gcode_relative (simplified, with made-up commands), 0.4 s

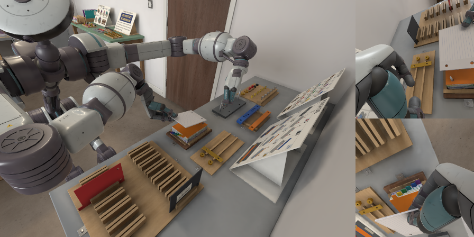R 562 280 114, 88 44 -20, -24 3 -97, 0, tips 22 48 153, 27 66 155, 9 55 79. L 713 488 161, 0 0 -100, -38 93 0, 12, tips 24 -35 133, 26 -81 135, 8 -54 93. Base. Camera 948 -196 584, -47 63 -62, 77 64 6

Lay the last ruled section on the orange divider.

T1 G91 G1 X0.6 Y2.7 Z-2.3 A0.0 B0.0 C0.0 S0.5
T2 G91 G1 X0.0 Y0.0 Z0.0 A0.0 B0.0 C0.0 S11.9
